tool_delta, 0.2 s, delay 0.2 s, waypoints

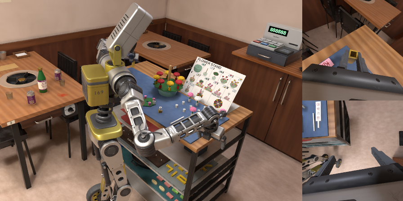R 340 781 989, 26 91 34, 79 0 -61, 110. L -88 884 2170, 11 64 76, 99 0 -14, 23. Base. Camera 1000, 4 51 86, 100 -7 0

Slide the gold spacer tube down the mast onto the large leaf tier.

R500501500500500500500 L491569428494500505491 B500500500
